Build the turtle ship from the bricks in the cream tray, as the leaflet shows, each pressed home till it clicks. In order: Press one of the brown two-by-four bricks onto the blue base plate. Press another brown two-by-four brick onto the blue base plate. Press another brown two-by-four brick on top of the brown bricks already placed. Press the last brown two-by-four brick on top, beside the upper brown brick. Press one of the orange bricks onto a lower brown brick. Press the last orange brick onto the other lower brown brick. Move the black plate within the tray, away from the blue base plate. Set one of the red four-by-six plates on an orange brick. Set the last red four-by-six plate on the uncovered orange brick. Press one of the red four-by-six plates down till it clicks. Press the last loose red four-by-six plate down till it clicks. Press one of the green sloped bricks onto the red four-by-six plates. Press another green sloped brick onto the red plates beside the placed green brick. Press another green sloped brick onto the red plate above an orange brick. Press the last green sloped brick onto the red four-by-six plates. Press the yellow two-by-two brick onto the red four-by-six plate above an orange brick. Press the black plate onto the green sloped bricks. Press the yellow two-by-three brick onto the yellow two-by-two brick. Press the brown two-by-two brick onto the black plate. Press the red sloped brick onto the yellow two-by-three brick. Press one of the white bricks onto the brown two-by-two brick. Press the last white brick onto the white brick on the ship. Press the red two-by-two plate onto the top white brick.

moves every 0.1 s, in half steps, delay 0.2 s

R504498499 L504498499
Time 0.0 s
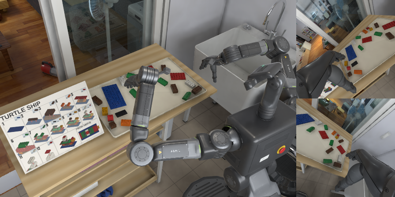C546 R592741534500600500453500588096t515488623i521606624m504606625r487607622l472604602e675705545 L501732483500600500548500412096t515512623i521394624m504394625r487393622l472396602e504731401

hold
Ri501500500r500489501l500498501
Ri502500500m501500500r500458494l502476507 L502496500
Rm502500500r502436467l506446496
Rm502500500r503448447l507438468
Ri501500500r502476454l504461454
Rr501496475l502487462
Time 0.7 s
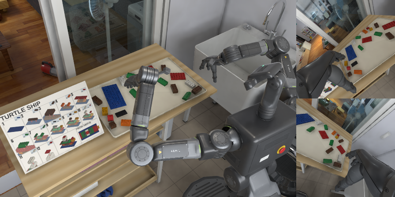C546 R592741534500600500453500588096t515488623i523606624m506606625r489543592l477551599e675705545 L501731483500600500548500412096t515512623i521394624m504394625r487393622l472396602e504731401

Rr500500493l500501483
hold
R502490498r500500498l501500498e493508503 L504490497
R504474497e485514507 L505474495e500494508
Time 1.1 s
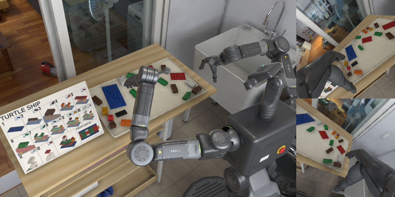C546 R592741534500600500453500588096t515488623i524605624m506606625r490540568l478539561e675705545 L501731483500600500548500412096t515512623i521394624m504394625r487393622l472396602e504731401

R503456495502500502500e481514508 L505454495502500502500e500486518
R504444497e480508504 L506442497e501478526
R504442497e478504500 L504440499e501472528
R502446502e479502498 L502446502e503470526
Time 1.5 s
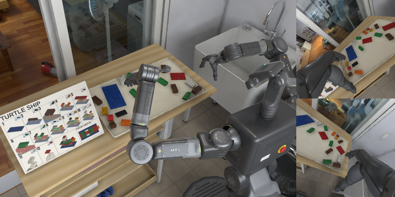C546 R592736533500600501453499588096t515488623i524605624m506606625r490540566l479539560e673707546 L501726483500600501548501412096t515512623i521394624m504394625r487393622l472396602e504729404

R503460504498500498500e481504498 L500460502498500500500e503472516
R500480502e480518500 L500478502e504484511
Re482524500 L500492502e502498508
R502498500 Le500508510
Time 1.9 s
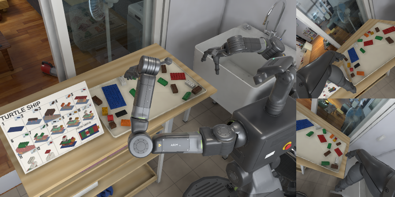C546 R592726533500600500453500588096t515488623i524605624m506606625r490540566l479539560e669708546 L501717483500600501548501412096t515512623i521394624m504394625r487393622l472396602e504724408

L504500499500500500500
hold
hold
Rt500503501i500494501m500497500e504490499 L508486500498506519500e501482494
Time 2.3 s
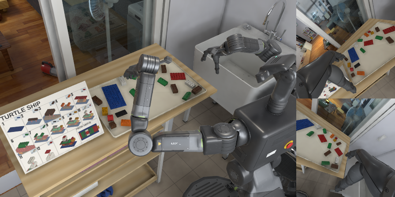C546 R592727534500600500452500588096t515488623i524605624m506606625r490540566l479539560e668710546 L500717483500600500548500412096t515512623i521394624m504394625r487393622l472396602e504725409

R504496499t500509501i500488501m500491500 L513476504495514538500e500476500
Rt500512501i500486501m500488500e506486499 L519460504493522560500e500474510
Rt500511500i500488500m500488500 L524452506490526575500e500476518
R502496500t500511500i500489500m500488500 L527442503490526583500e501476524
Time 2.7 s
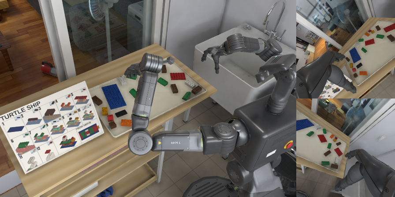C546 R592726533500600500453500588090t515494624i524596626m506601625r490540566l479539560e668709546 L501714484485599499542505409096t515512623i521394624m504394625r487393622l472396602e504721410

Rt500513500i500489500m500488500 L531440500490524583500e500478518
Rt500514500i500489500m500488500 L530446496491520571500
Rt500512500i500495500m500488500 L526454495491514557500
Rt500504500i500495500m500495500 L515470495494508534500
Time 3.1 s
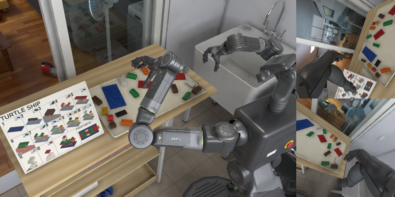C546 R592726534500600500453500588057t515511624i524580626m506584625r490540566l479539560e668708546 L504702484432573499518516403096t515512623i521394624m504394625r487393622l472396602e504717414

Rt500503500m500496500
Rt500501500
Rt500510499i500494499m500494499r500501498l500500498
Rt500501500i500499500m500499500r500501500l500500499
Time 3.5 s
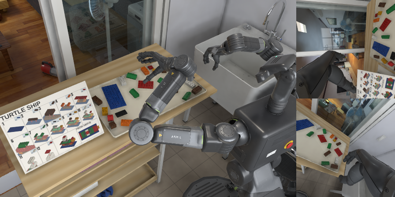C546 R592726534500600500453500588046t515516624i524576626m506577625r490540566l479539560e668708546 L506698484422562500512515402096t515512623i521394624m504394625r487393622l472396602e504715414

Ri500501500
Rr500500501l500500501
R506496499 L506496499
R508496498
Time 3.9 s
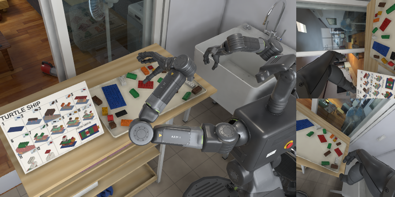C546 R592726534500600500453500588041t515519624i524574625m506575625r490541566l479539559e668708546 L505698484422562500512515402096t515512623i521394624m504394625r487393622l472396602e504715414

L506496499
L506496499
hold
R502498500
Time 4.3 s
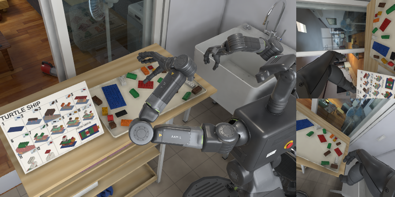C546 R593726533500600500453500588043t515518624i524575625m506575625r490540566l479539560e669708546 L506698484422563500512515402096t515512623i521394624m504394625r487393622l472396602e504715415

R502496502500498500500
R506494509500492500500e519494502
R512496522500482502500e542490504
R520508539500468502500e565504508
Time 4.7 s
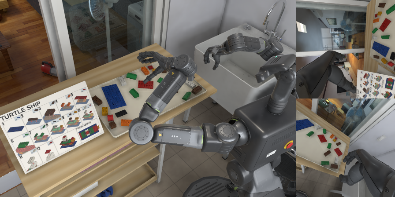C546 R593725534500600500451500587043t515518624i524575625m506575625r490540566l479539560e670708546 L506698484422563500512515402096t515512623i521394624m504394625r487393622l472396602e504715415

R527524556500454500500e580530511
R533544573500440500500e592562511
R535562583500434502500e587586506
R538582588500430502500
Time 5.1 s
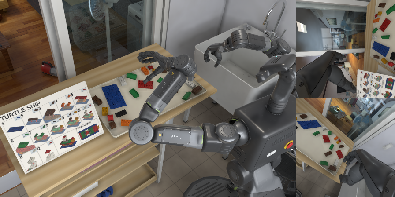C546 R596730544501600500429501570043t515518624i524575625m506575625r490540566l479539560e684712548 L506698484422563500512515402096t515512623i521394624m504394625r487393622l472396602e504715415

R535596583500432502500
R532608571502440500500
R524606552502456502500
R516594531502472502500
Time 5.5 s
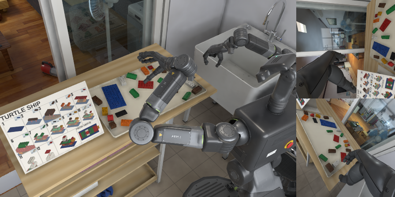C546 R602747560500600499406500534043t515518624i524575625m506575625r490540566l479539560e697729547 L506698484422563500512515402096t515512623i521394624m504394625r487393622l472396602e504715415

R509574517500484500500
R503544506
R502522500
R502508498
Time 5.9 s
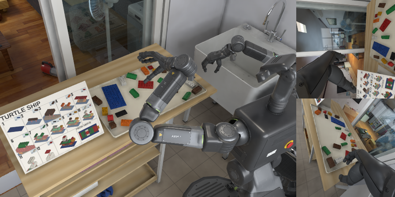C546 R604762565500600500402500520043t515518624i524575625m506575625r490540566l479539560e701737546 L506698484422563500512515402096t515512623i521394624m504394625r487393622l472396602e504715415

hold
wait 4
R500496498
hold
hold
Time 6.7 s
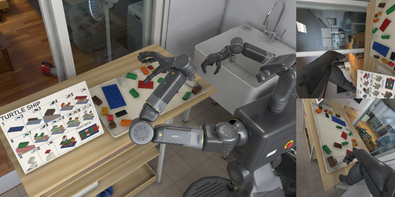C546 R604764565500600500402500521043t515518624i524575625m506575625r490540566l479539560e701737546 L506698484422563500512515402096t515512623i521394624m504394625r487393622l472396602e504715415

hold
B501501501
B504507505
B510515512
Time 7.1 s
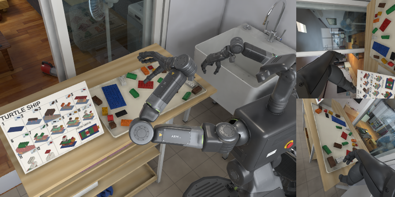C546 R604764565500600500402500520043t515518624i524575625m506575625r490540566l479539560e700737546 L506698484422563500513515402096t515512623i521394624m504394625r487393622l472396602e504715415

B516525520
B521534527
B525542534
R494498499502500500500 B529548539
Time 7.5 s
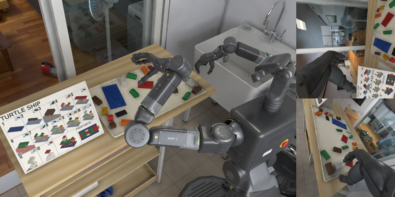C546 R587764563500600500401500515043t515518624i524575625m506575625r490540566l479539560e683737549 L494697478422562496518515403096t515512623i521394624m504394625r487393622l472396602e494715408

B532552542
B534556545
B535560548
B536560548
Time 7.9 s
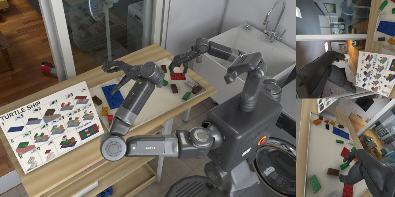C546 R546764557500600500400500503043t515518624i524575625m506575625r490540566l479539560e644737555 L464697461423562486529515406096t515512623i521394624m504394625r487393622l472396602e473715392

B535559547
B534556545
B531552542
B528546537
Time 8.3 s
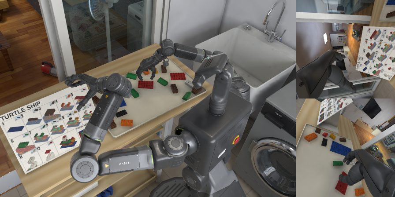C546 R500764543500600500401500489043t515518624i524575625m506575625r490540566l479539560e598737555 L432698436426563476542515411096t515512623i521394624m504394625r487393622l472396602e452715370

B524540532
B519531525
B514523519
B509514511
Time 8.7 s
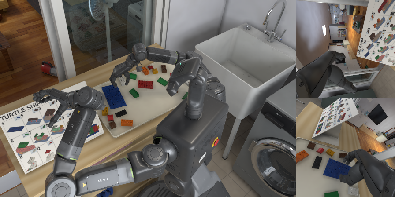C546 R470764530500600501402500480043t515518624i524575625m506575625r490540566l479539560e568737551 L412698417429563469551515415096t515512623i521394624m504394625r487393622l472396602e439715353

hold
hold
hold
hold
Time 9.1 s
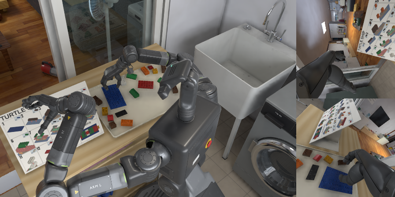C546 R465763527500600500402500478043t515518624i524575625m506575625r490540566l479539560e561737550 L409698413429563467552515416096t515512623i521394624m504394625r487393622l472396602e436715350

hold
hold
hold
hold
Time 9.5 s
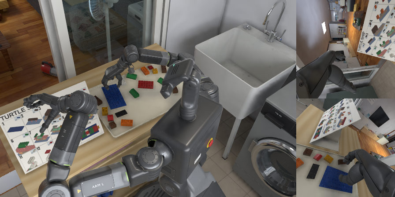C546 R465764527500600500402500478043t515518624i524575625m506575625r490540566l479539560e561737550 L409698413429563467552515416096t515512623i521394624m504394625r487393622l472396602e437715349

hold
R515490505
R531482510
R559482521
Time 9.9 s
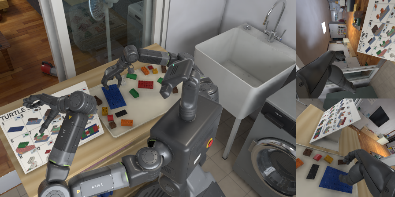C546 R465763527500600500402500478043t515518624i524575625m506575625r490540566l479539560e561737550 L409698413429563467552515416096t515512623i521394624m504394625r487393622l472396602e437715349

R587488530
R616498541
R632504548
R638512550
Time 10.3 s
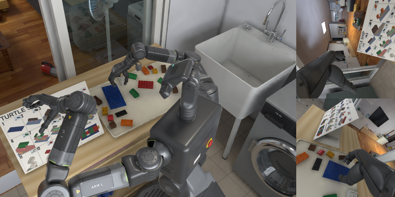C546 R480761533499600501402499478043t515518624i524575625m506575625r490540566l479539560e576736552 L409698413429563467552515416096t515512623i521394624m504394625r487393622l472396602e437715349

R638518550
R638524550
R636526551
R636530549
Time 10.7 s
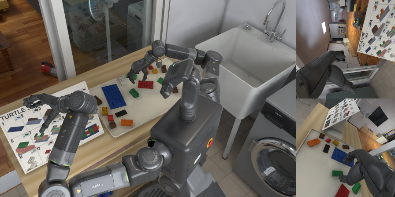C546 R506765543499600501402499478043t515518624i524575625m506575625r490540566l479539560e605732548 L410697413429562467552515416096t515512623i521394624m504394625r487393622l472396602e437715349

R634536549
R632544550
R628550548e572436439
R619558544e553454449
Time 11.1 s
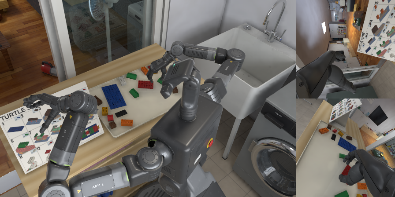C546 R531771553499600500402499478043t515518624i524575625m506575625r490540566l479539560e628718537 L410697413429562467552515416096t515512623i521394624m504394625r487393622l472396602e437715349

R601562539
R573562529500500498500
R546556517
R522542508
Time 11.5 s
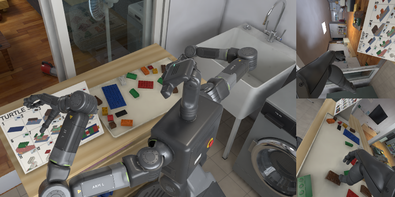C546 R551783561499600500402499478043t515518624i524575625m506575625r490540566l479539560e636712529 L410697413429562467552515416096t515512623i521394624m504394625r487393622l472396602e437715349

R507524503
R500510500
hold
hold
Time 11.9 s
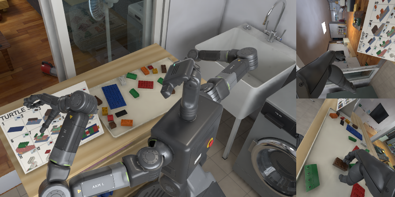C546 R554789562500600500402500478043t515518624i524575625m506575625r490540566l479539560e636712530 L410697413429562467552515416096t515512623i521394624m504394625r487393622l472396602e437715349

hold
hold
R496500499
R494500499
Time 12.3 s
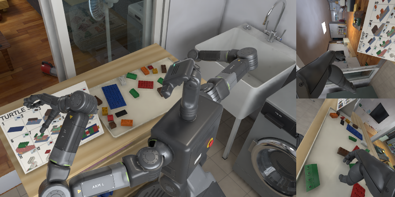C546 R554789562500600500402500478043t515518624i524575625m506575625r490540566l479539560e636712530 L410697413429562467552515416096t515512623i521394624m504394625r487393622l472396602e437715349

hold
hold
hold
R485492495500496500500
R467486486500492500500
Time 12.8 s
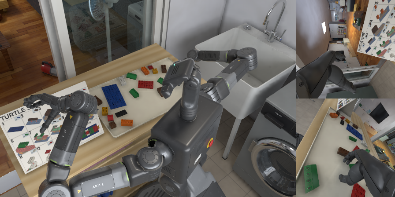C546 R554789562500600500402500478043t515518624i524575625m506575625r490540566l479539560e635712530 L410697413429562467552515416096t515512623i521394624m504394625r487393622l472396602e437715349

R438486475500482500500
R418492467500476500500
R414500466500474500500
R425504470500478500500
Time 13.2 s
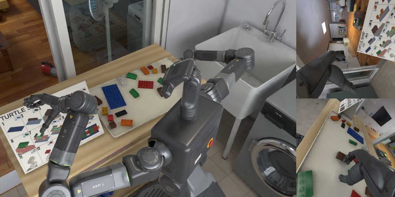C546 R544788558500600500405500469043t515518624i524575625m506575625r490540566l479539560e631716534 L410697413429562467552515416096t515512623i521394624m504394625r487393622l472396602e437715349

R451506481500486500500
R475506489500492500500
R491504496
hold
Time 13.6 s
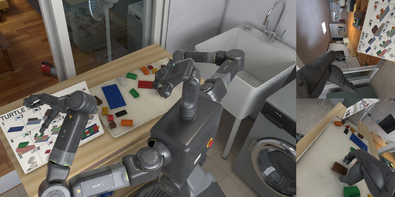C546 R533789553500600500409500458043t515518624i524575625m506575625r490540566l479539560e624723540 L410697413429562467552515416096t515512623i521394624m504394625r487393622l472396602e437715349

hold
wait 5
R502510500
R504522499
R504536499
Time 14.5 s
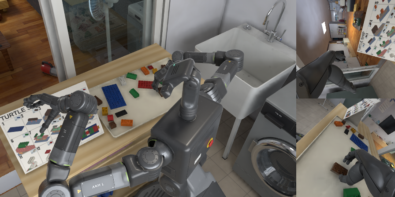C546 R533790553500600500409500458043t515518624i524575625m506575625r490540566l479539560e624723540 L410697413429562467552515416096t515512623i521394624m504394625r487393622l472396602e437715349

R502542500500498500500
R500534500
R498522498
R500514498
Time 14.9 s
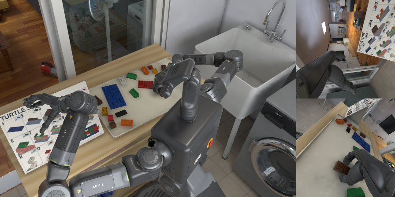C546 R534796553500600500409500457043t515517624i524575625m506575625r490540566l479539560e623725540 L410697413429562467552515416096t515512623i521394624m504394625r487393622l472396602e437715349

R500514500500500500500t500501500i500501500
Rt500502500m501501500
hold
Rt499503500i500502500m501501500
R502508500
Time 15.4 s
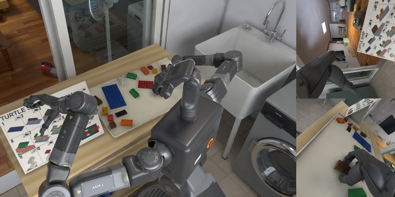C546 R534796553500600500409500458044t515517624i524575625m507575625r490540566l479539560e623725541 L410697413429562467552515416096t515512623i521394624m504394625r487393622l472396602e437715349

R504500499i500502501m500501501
R504492497
R504486497
R504484497t500499500
Ri500499499
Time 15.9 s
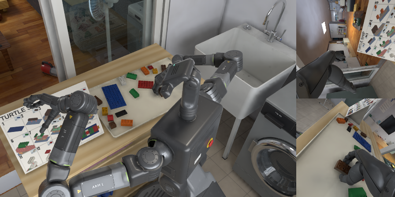C546 R534795553500600500410500457043t514519624i524577626m507576626r490540566l479539560e623724540 L410697413429562467552515416096t515512623i521394624m504394625r487393622l472396602e437715349

hold
Rm500499499
hold
Rt501502500i500498500m500496499
Rt501505500i500496500m500495500
hold
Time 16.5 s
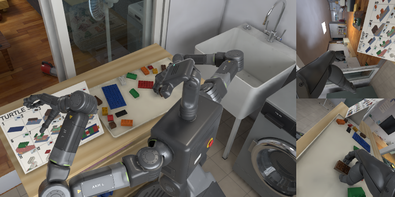C546 R535794553500600500409500457043t514518624i524576625m507575625r490540566l479539560e624723540 L410697413429562467552515416096t515512623i521394624m504394625r487393622l472396602e437715349

Rt500504500i500496500m500496500
Rt500503500i500496500m500495500
Rt500503500
Rt500503500i500496500m500496500
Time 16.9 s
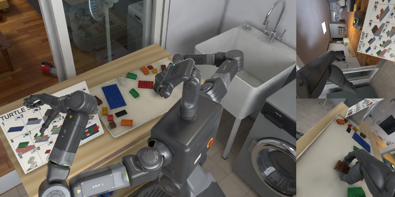C546 R535794553500600500409500457033t515523624i524571625m507570625r490540566l479539560e624723540 L410697413429562467552515416096t515512623i521394624m504394625r487393622l472396602e437715349

Rt500499500i500496500m500501500
hold
Rt500505499i499500500m499498499
Rt501513497i499498499m499494498r500500497l500501498
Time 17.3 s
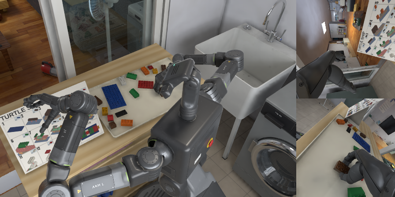C546 R535794553500600500409500457030t515523624i524568625m507568625r490540566l479539560e624723540 L410697413429562467552515416096t515512623i521394624m504394625r487393622l472396602e437715349

Rt502519495i499495498m499491497l501500497
Ri500493498r500500497
R498490500t501516496m500491497r500500497l501501498
R496480499500502500500i499492498r500500497l501500498
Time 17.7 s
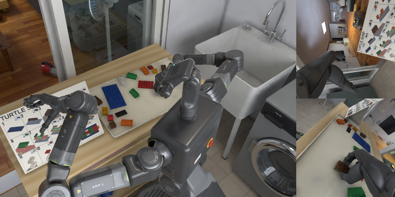C546 R535794553500600500410500457027t516526624i523568625m506567625r490540564l479539557e624723540 L410697413429562467552515416096t515512623i521394624m504394625r487393622l472396602e437715349

R481470496l500500498
R462466491r500500497l500500498
R438468484
R419472481r500501497l500501498
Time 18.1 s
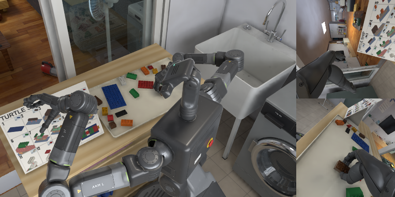C546 R533790553500600500409500458027t516526624i523568625m506567625r490540561l479539555e623724540 L410697413429562467552515416096t515512623i521394624m504394625r487393622l472396602e437715349

R400480477500502500500
R385484474
R372488470500502500500r500501498l500501498e393548537
R366490469500502500500e380540534
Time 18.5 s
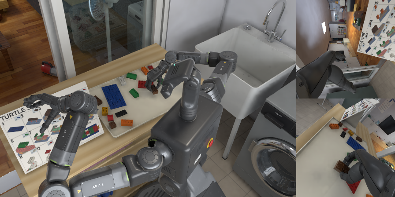C546 R517786549500600500409500459027t516526624i523568625m506567625r490541558l479540553e610732546 L410697413429562467552515416096t515512623i521394624m504394625r487393622l472396602e437715349

R361494468
R363500468500502500500t500515496r499501499
R367504467500504502500
R376510469
